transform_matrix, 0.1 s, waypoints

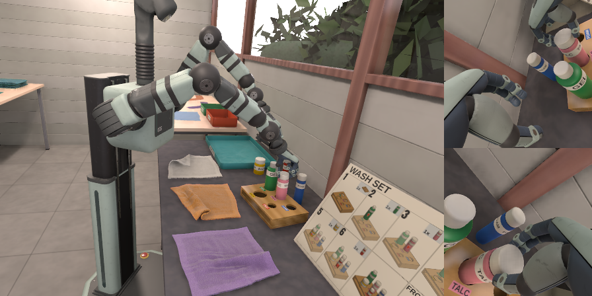R 598 65 143, 0 0 -100, 87 49 0, 31, tips 13 13 105, 20 58 105, 6 57 105, -9 36 46. L 513 209 219, 0 0 -100, -97 23 0, 38, tips 12 -14 105, 20 -65 106, 5 -64 106, -9 -34 55. Base. Camera 586 -918 578, -22 91 -34, 96 27 8
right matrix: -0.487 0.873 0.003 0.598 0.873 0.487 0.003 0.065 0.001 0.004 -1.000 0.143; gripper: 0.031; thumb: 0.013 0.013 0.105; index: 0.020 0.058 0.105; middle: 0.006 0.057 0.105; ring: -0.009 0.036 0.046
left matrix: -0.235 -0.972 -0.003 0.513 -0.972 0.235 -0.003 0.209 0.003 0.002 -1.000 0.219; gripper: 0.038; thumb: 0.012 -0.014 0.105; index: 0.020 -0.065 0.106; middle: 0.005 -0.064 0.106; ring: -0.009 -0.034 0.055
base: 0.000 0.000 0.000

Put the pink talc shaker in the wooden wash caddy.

right matrix: -0.487 0.873 0.004 0.598 0.873 0.487 0.002 0.065 0.000 0.004 -1.000 0.135; gripper: 0.017; thumb: 0.015 0.037 0.099; index: 0.019 0.046 0.102; middle: 0.005 0.047 0.101; ring: -0.008 0.035 0.047
left matrix: -0.245 -0.969 -0.005 0.513 -0.969 0.245 -0.003 0.208 0.004 0.004 -1.000 0.218; gripper: 0.039; thumb: 0.013 -0.014 0.105; index: 0.020 -0.064 0.106; ring: -0.009 -0.034 0.056
base: 0.001 0.000 -0.001
